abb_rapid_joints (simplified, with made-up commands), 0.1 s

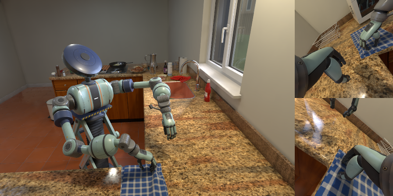R joints 62 18 -45 71 58 -72 -13, 687 -74 19, 2 1 -100, 68 73 1, 31, tips 15 24 124, 21 70 125, 4 69 125, -13 71 121. L joints 100 34 -96 81 85 -53 21, 681 120 126, 3 -2 -100, -86 50 -3, 39, tips 15 -20 124, 21 -74 125, 4 -74 125, -12 -75 122. Torso joints 387. Camera 1242 -621 771, -64 66 -39, 73 68 -3
T_ROB_R: MoveAbsJ [62.4,18.1,-45.4,70.6,58.5,-72.4,-12.7], v10, fine, tool0;
T_ROB_R: g_MoveTo 30.9;
T_ROB_R: Set_thumb [15.2,23.8,124.2];
T_ROB_R: Set_index [20.9,69.8,125.3];
T_ROB_R: Set_middle [4.1,69.5,125.1];
T_ROB_R: Set_ring [-12.7,70.9,121.4];
T_ROB_L: MoveAbsJ [100.2,34.1,-96.3,81.3,85.0,-53.4,20.8], v10, fine, tool0;
T_ROB_L: g_MoveTo 39.2;
T_ROB_L: Set_thumb [14.8,-19.7,124.4];
T_ROB_L: Set_index [20.9,-74.0,125.2];
T_ROB_L: Set_middle [4.1,-73.9,125.1];
T_ROB_L: Set_ring [-12.4,-74.7,121.7];
Set_torso [387.4];

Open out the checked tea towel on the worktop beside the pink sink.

T_ROB_R: MoveAbsJ [62.3,18.1,-45.4,70.5,58.5,-72.3,-12.7], v10, fine, tool0;
T_ROB_R: g_MoveTo 21.9;
T_ROB_R: Set_thumb [15.2,28.5,124.2];
T_ROB_R: Set_index [20.9,64.9,125.2];
T_ROB_R: Set_middle [4.1,64.9,125.1];
T_ROB_R: Set_ring [-12.7,66.2,121.4];
T_ROB_L: g_MoveTo 39.7;
T_ROB_L: Set_thumb [14.9,-19.3,124.3];
T_ROB_L: Set_index [20.9,-74.2,125.3];
T_ROB_L: Set_middle [4.1,-73.8,125.2];
T_ROB_L: Set_ring [-12.4,-74.5,121.6];
